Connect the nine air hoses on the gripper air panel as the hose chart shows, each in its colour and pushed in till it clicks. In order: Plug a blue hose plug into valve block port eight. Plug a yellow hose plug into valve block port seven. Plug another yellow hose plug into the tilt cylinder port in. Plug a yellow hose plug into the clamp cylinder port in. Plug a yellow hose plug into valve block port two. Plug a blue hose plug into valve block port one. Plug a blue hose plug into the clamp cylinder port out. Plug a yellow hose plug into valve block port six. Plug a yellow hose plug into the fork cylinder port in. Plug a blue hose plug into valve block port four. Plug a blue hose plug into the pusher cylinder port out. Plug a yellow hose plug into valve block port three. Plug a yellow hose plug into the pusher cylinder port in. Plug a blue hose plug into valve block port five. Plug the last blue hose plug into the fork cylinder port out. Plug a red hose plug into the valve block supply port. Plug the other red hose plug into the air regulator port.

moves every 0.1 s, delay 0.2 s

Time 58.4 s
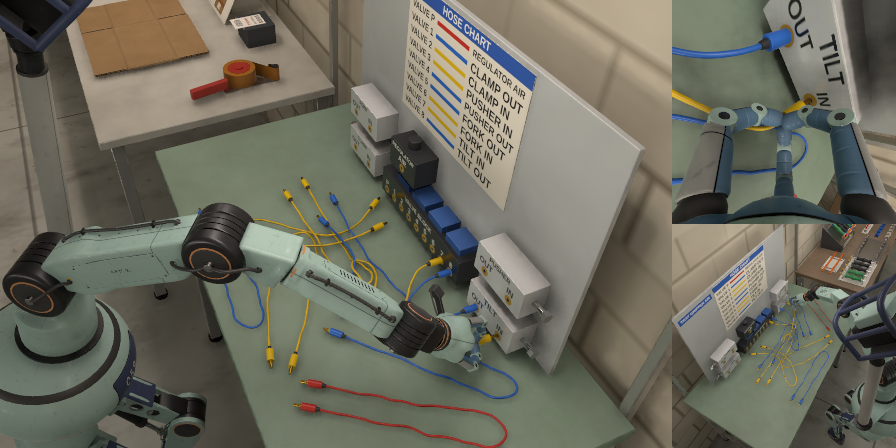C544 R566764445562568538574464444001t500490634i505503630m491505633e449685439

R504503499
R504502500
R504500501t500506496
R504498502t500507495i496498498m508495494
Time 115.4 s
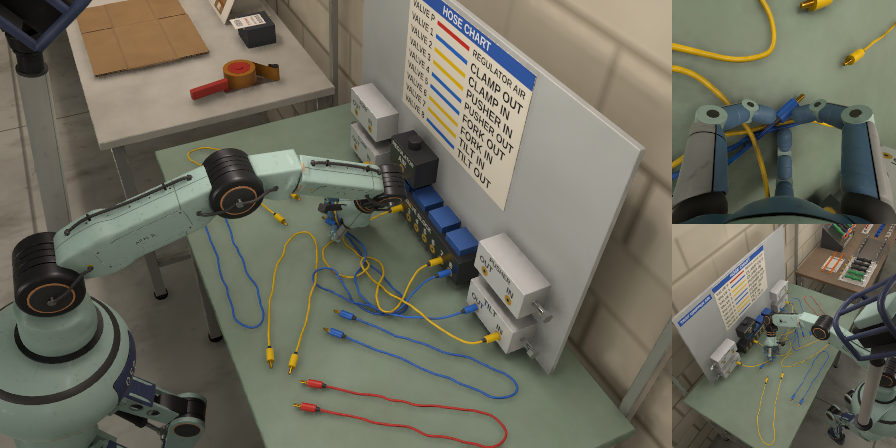C544 R497772540456581539527471592021t500481632i516509632m484510632e449693485

hold
Rm499500501
Rt500505500i496498500m503498501
R500501500m504497500
R500502500i496498500
R500502500i496498500m504497500
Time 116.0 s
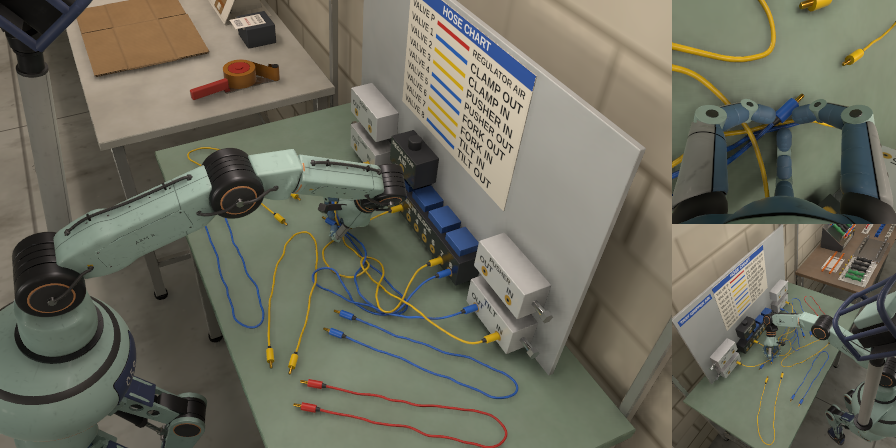C544 R497772540456581539527471592021t500482632i516509633m485509632e449693485

Rt500499500i499500500m504497500
Rm504497500
Rt500500499i499499500m501499499
Rt500503498i496498498m503497497
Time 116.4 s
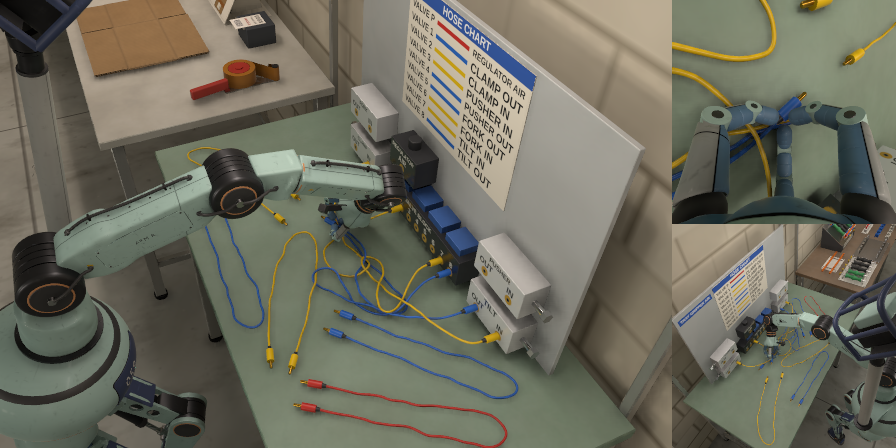C544 R497772540456581539527471592013t500485633i512507633m488508633e449693485

Rt500505498i495497497m504497496
hold
hold
hold
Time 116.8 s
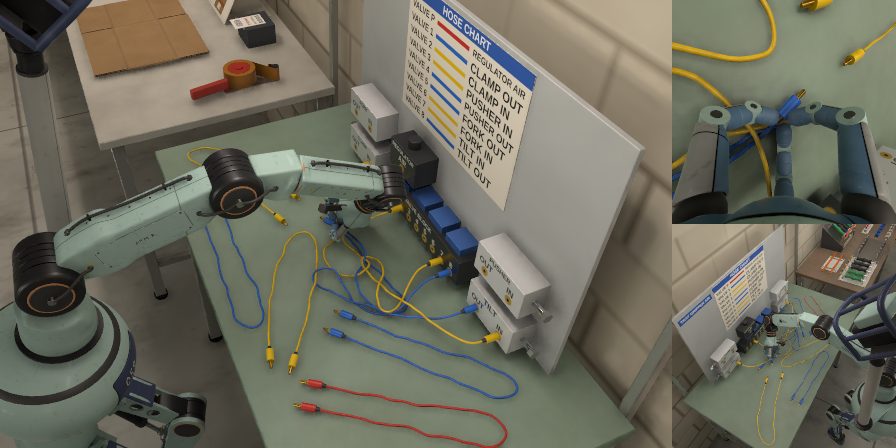C544 R497772540456581539527471592010t500485632i511508632m491505631e449693485

R500502501i497497499
hold
hold
hold
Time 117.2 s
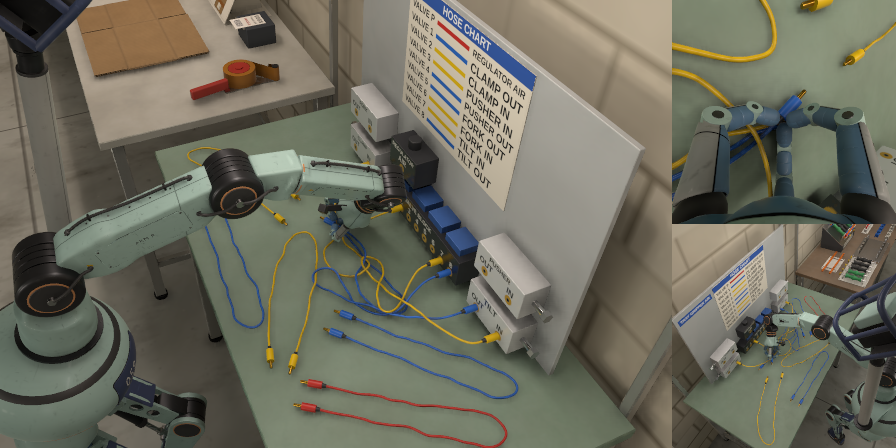C544 R497772540456581539527471592007t500486632i510506630m492505631e449693485

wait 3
R500500501
R500498501502500502500
R500496501505500506500
R501493500508501509500t500504498i497498499m503498499
R501490500510501510500t500505498i497498499m504497498
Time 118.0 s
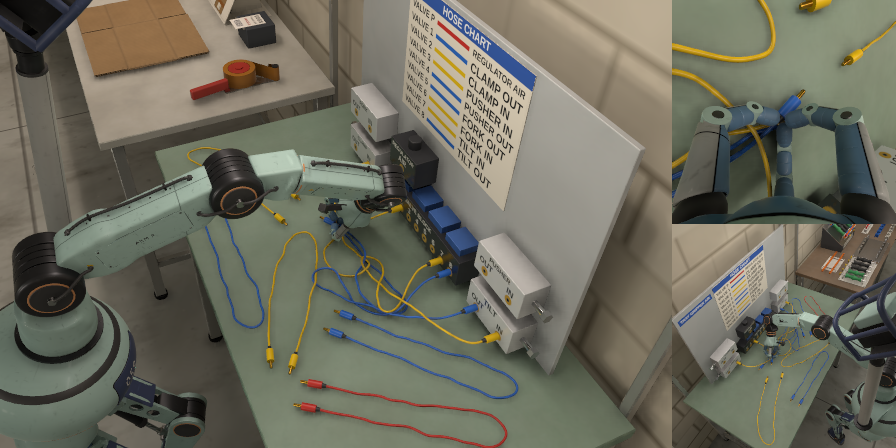C544 R497771540455580540528470591006t500486632i509505630m492505631e449694485

R500484500507501506500t500505497i496498498m504496497
R500479501503502502500t500506497i496498498m505495497
R500477505501507499500
R500478509500513499500t500504498i499500500m503497499
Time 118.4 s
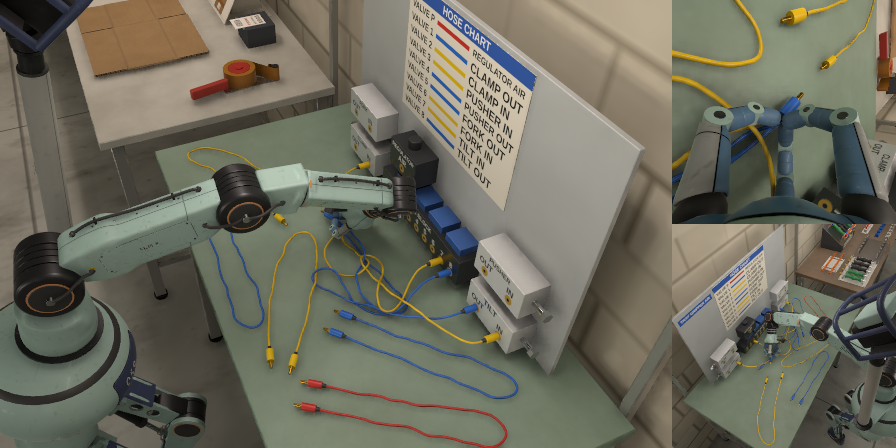C544 R497766540447569549533464587003t500487633i506503630m493506631e451700482

R500480512500519499500t500505497m503496498
R501485514499523498500m503496498
R502487514499526498500i498500499
R503489513499528498500t500506497i497499499m505495497
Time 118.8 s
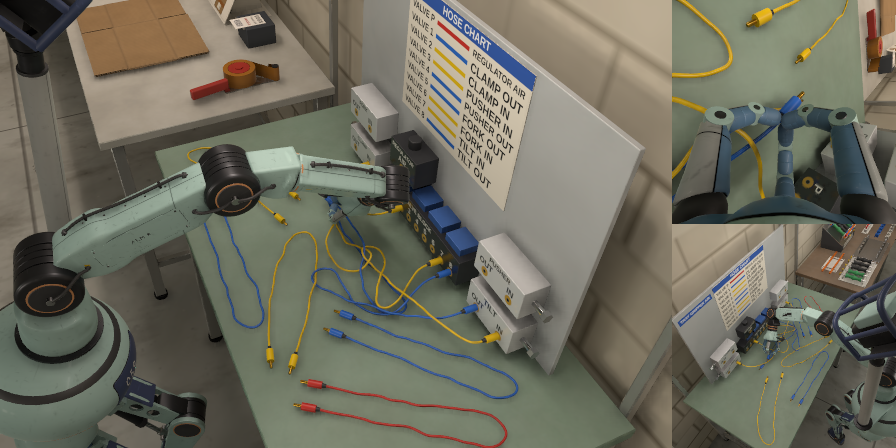C544 R497758543454569556544463582003t500487633i506502630m493506631e447685480

R504492511498528498500t500506496i496499498m506494496
R504494510498528498500t500507496i495498497m507494495
R505495508498529498500t500507495i495498496m507493494
R505496506498529498500t500508495i494498496m508492493
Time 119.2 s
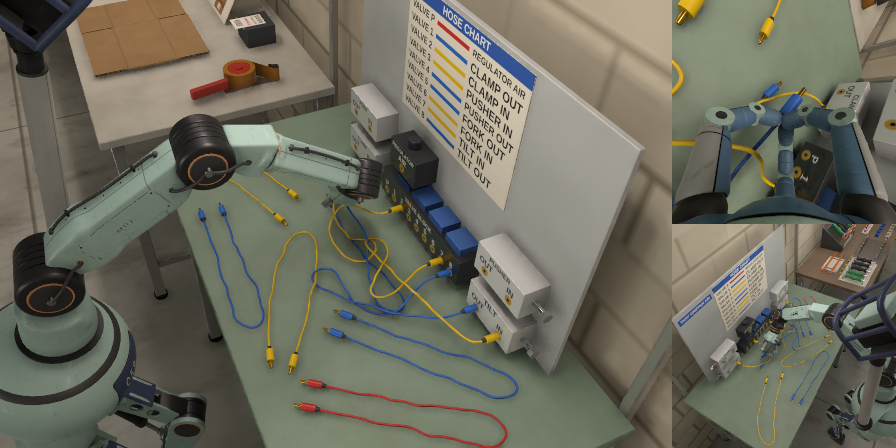C544 R500753550484571569574462556002t500488633i506502630m493507632e438668478

R506497504498529497500
R507498502498529497500t500508495i493497496m508491493
R506499500498529497500
R506501498498528496500
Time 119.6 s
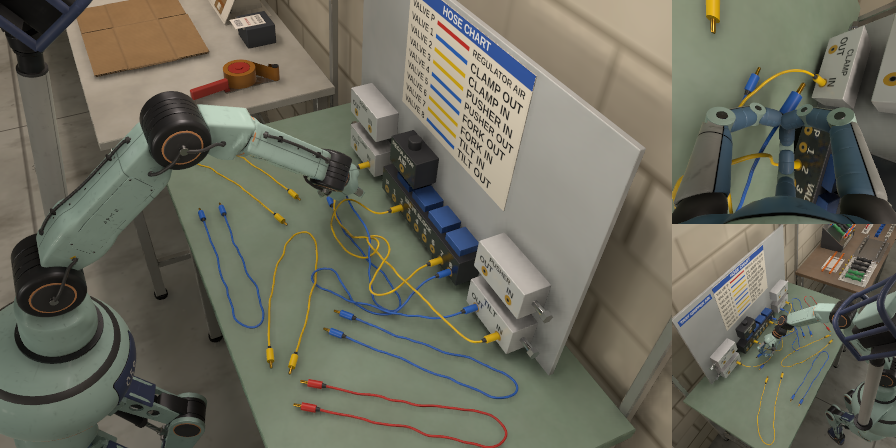C544 R503751553516572567590461520001t500489633i505502630m494508632e428657478

R507502496498528496500
R506504493497528496500
R505505492498526496500t500509495i493497495m508491493
R506505493498523495500m508493493
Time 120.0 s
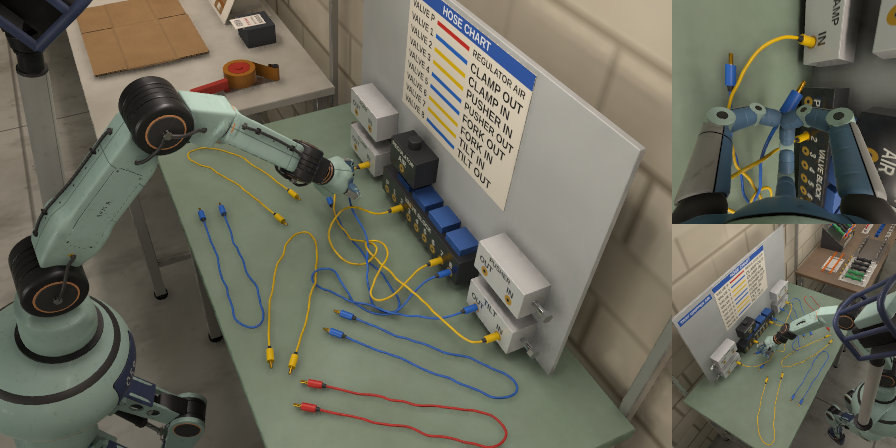C544 R507751551545572552589457482000t500489633i505501630m495507632e422652481

R507508494498521495500i492497494
R505507497498514496500i491497494m509493493
hold
R501500500500501500500
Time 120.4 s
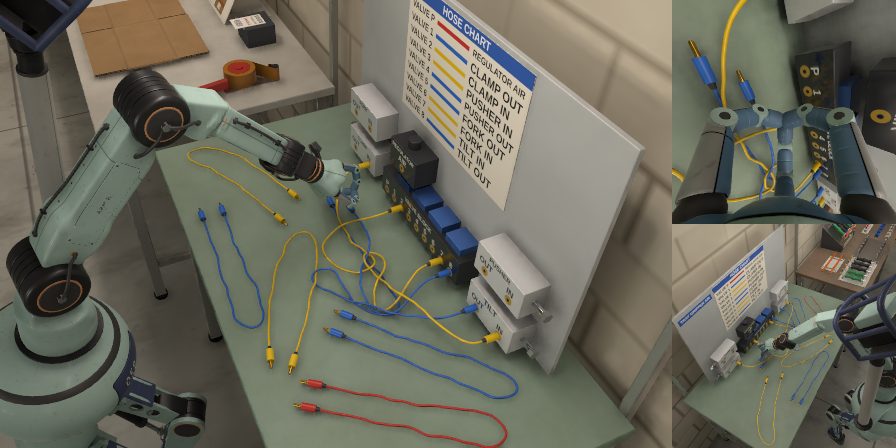C544 R510754547564570530574451454000t500492632i506502631m495505632e420652486

hold
Rt500502499i497500499m502497498
R500500500t500501499i499501499m501497499
hold
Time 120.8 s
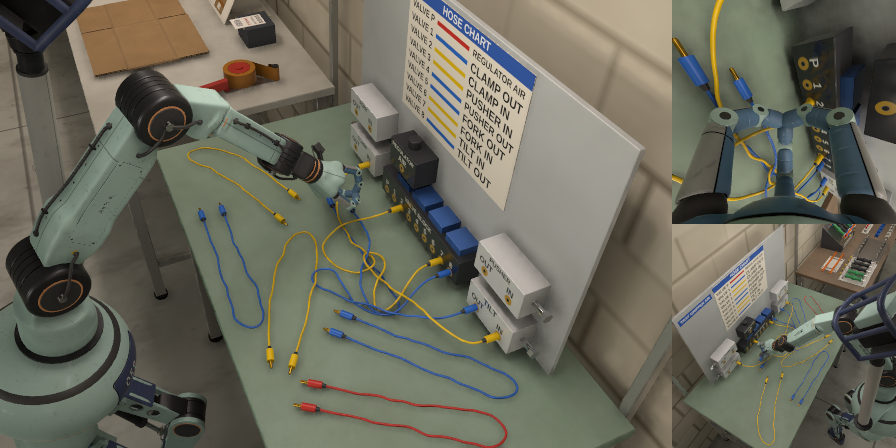C544 R511755546567570526571450451000t500492632i506501631m495504632e420653487

R497496499t500499499i501501500m499499499
R493492497t500495500i506504501m494502500
R489485497501497500500t500490500i510506501m489505500
R487478497502493500500i510506501m490506500
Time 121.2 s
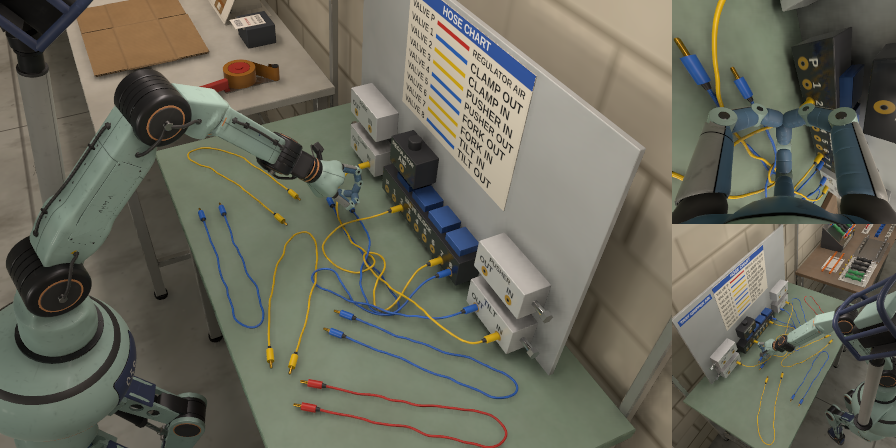C544 R510753546567570526572450451001t500490633i507503632m493504632e420652487

R490478500502487501500
R494482505502481502500i503502500
R499488508501477503500
R502493509501474504500
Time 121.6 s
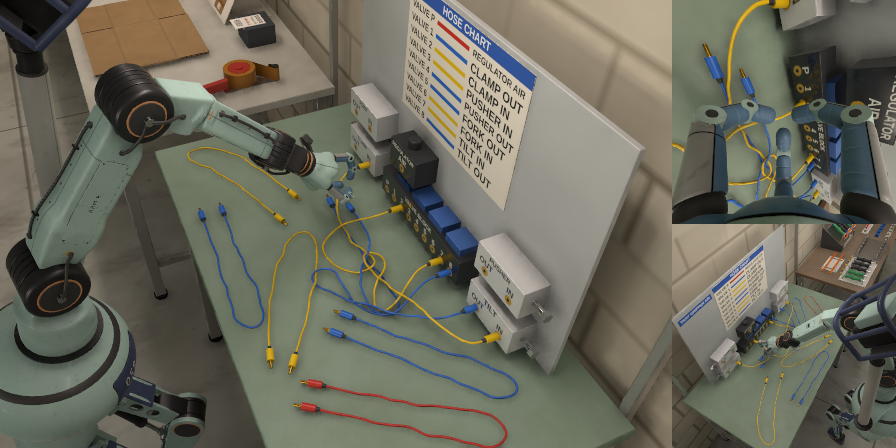C544 R505745546562569537578452461022t500481633i517509633m483509632e415647481

R504497508500473504500i499500500m501500500
R505501507500473503500
R505504505499474503500
R505505503498474503500
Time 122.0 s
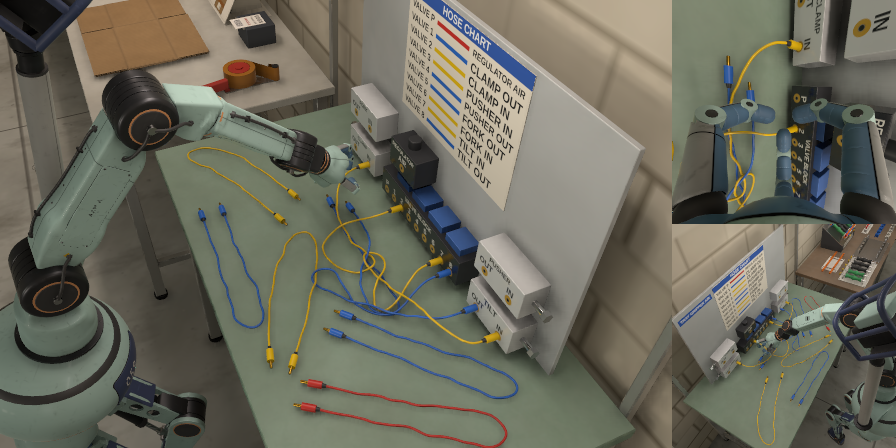C544 R505742550540572557589456493023t500481633i517509632m483510632e418647477

R505507500497473503500
R506510498497474503500
R506513497497475503500
R506515497497476503500
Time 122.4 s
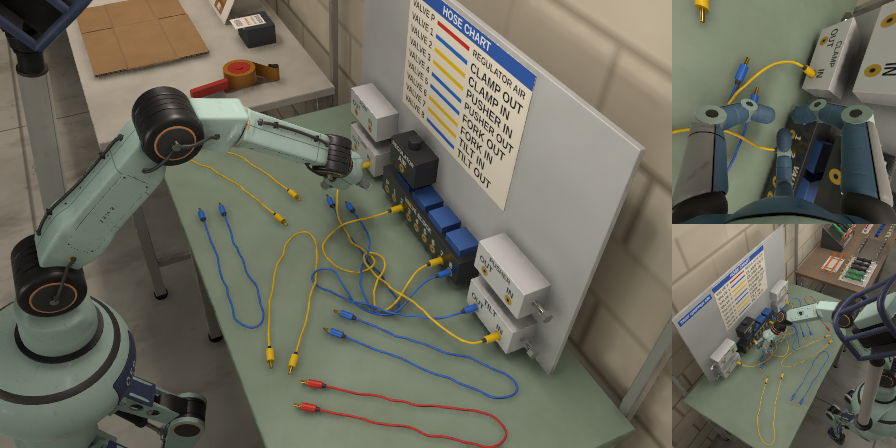C544 R506745551513575564586460530022t500481633i516509632m484509632e427655478

R507519496496477502500
R507523496495479502500
R505526499496483502500
R503529501497488502500
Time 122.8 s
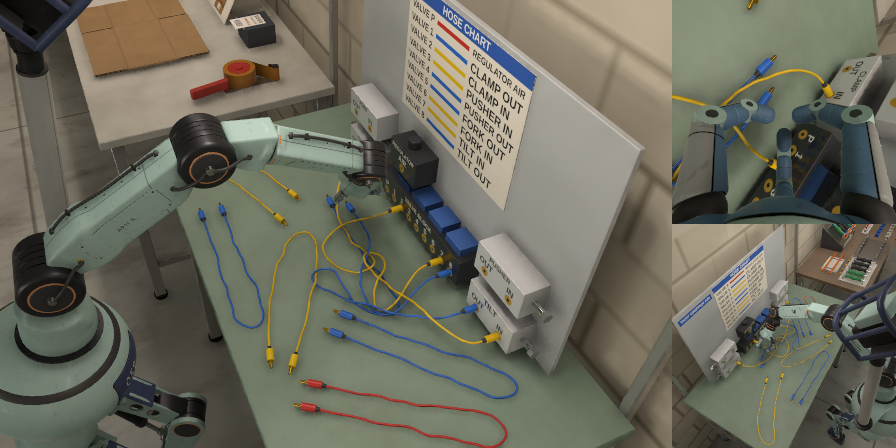C544 R508752549488579560572465560022t500481633i516509632m484510632e439670480

R501526503499493502500
R500521505
R499515505500499501500
R499509503
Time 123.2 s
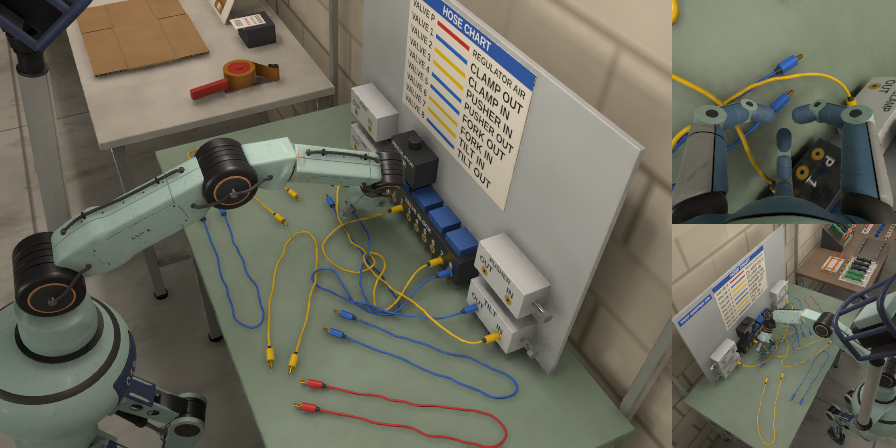C544 R509764550476581554562470573022t500481633i516509632m484510632e446687484

R500505502
hold
R500500500
hold
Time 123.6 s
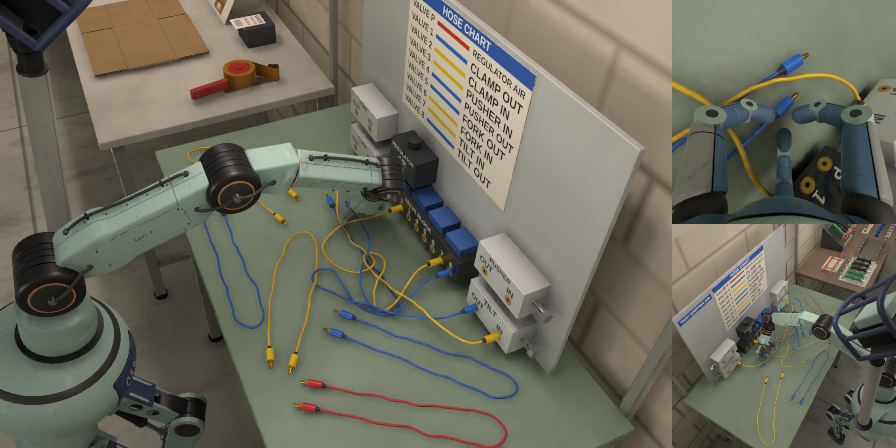C544 R509767551475581554562470573022t500481633i516509632m484509632e448691485

hold
R500500500499497500500
R500500499499493500500
R500500499500491500500
R500500499500490500500
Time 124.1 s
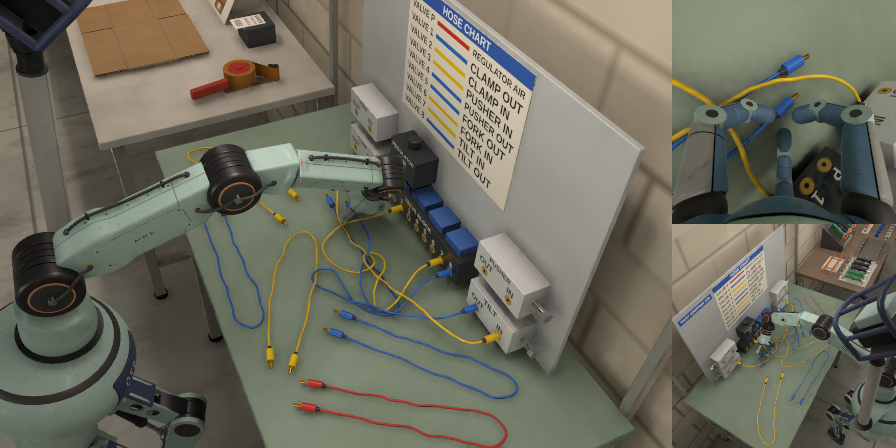C544 R509767551474581552559471575022t500481633i516509632m484509632e448691486

R499501500500493500500
R499504502
R499505502
R499505502
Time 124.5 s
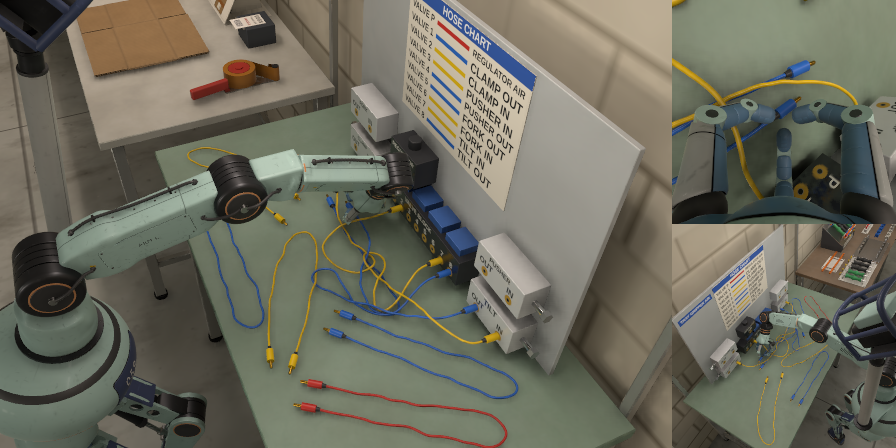C544 R508767550468581549550471581022t500481633i516509632m484510632e449699487

R499505502
R499506501
R500506500
R500506500
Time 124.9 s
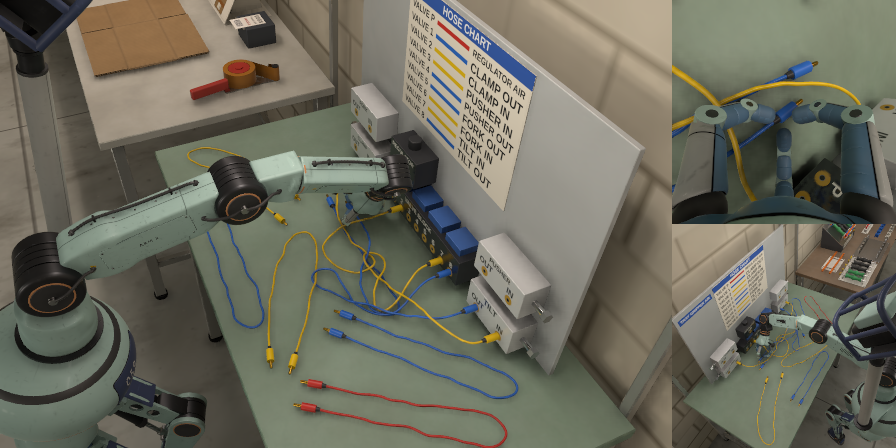C544 R508769551468581549550471581022t500481633i516509632m484509632e450700488

R500506500
R500506500
R500499500
hold
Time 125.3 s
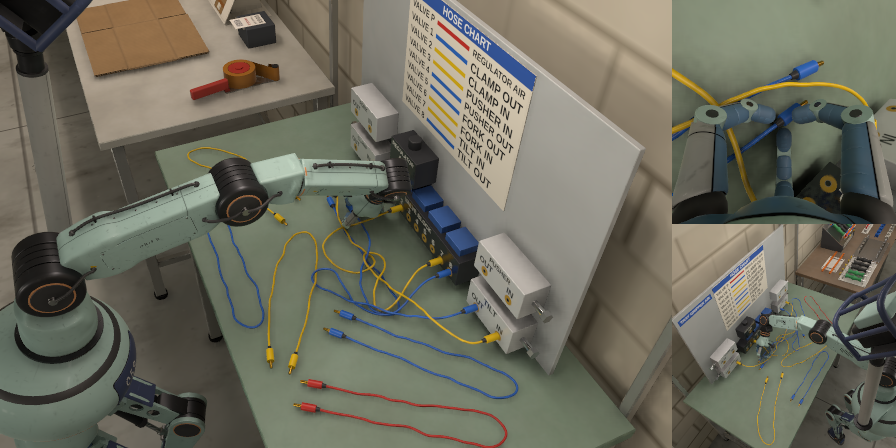C544 R508772551468581549550471581022t500481632i516509632m484510632e450701488

hold
hold
hold
hold
R500502500t500505500i496498500m504498500
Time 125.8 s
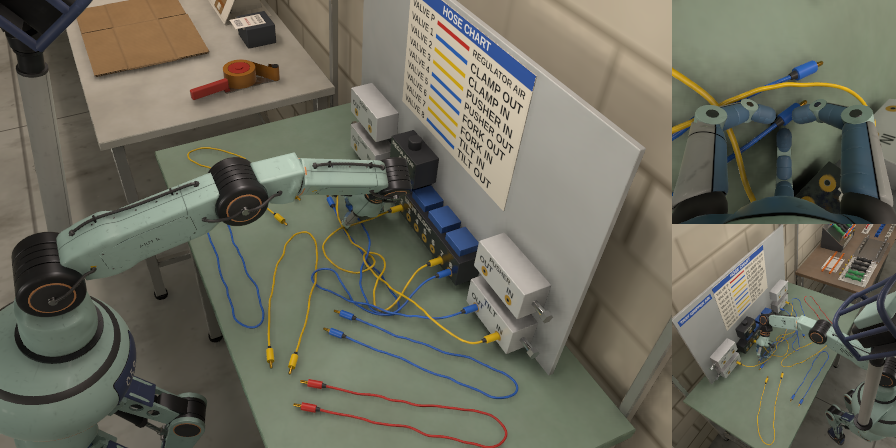C544 R508771551468581549550471581022t500481632i516509632m484510632e450701488

hold
R500502500i496498500m504498500
Rt500504500i496498500m504497500
Rt500504500i500500501m504497500
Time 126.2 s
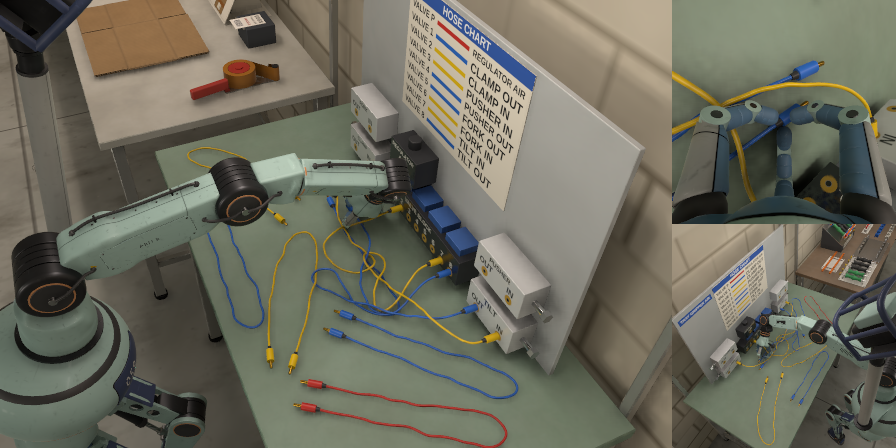C544 R508772551468581549550471581015t500485632i514508632m487508632e450701488

Rt500504500m499500500
Rt500501499i497498498m503498498
R500502501t500503497i493496496m506496496
hold
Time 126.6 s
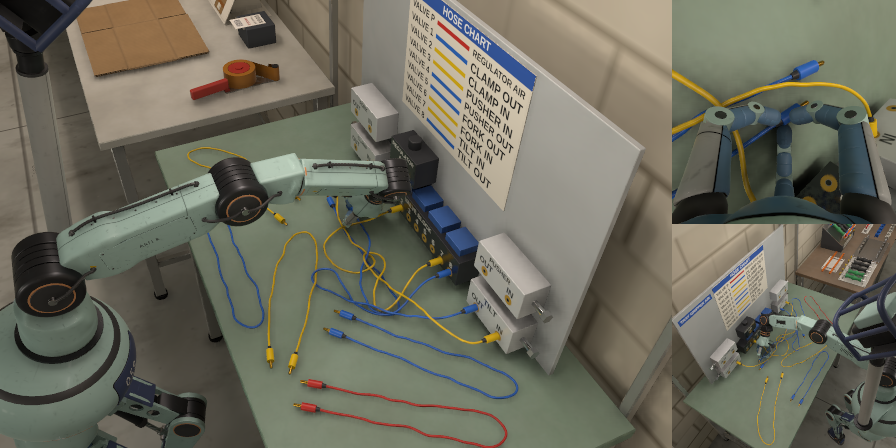C544 R508772551468581549551471581012t500487633i513508633m488507633e450701488

hold
hold
hold
Rt500504497i496497498m507496495
hold
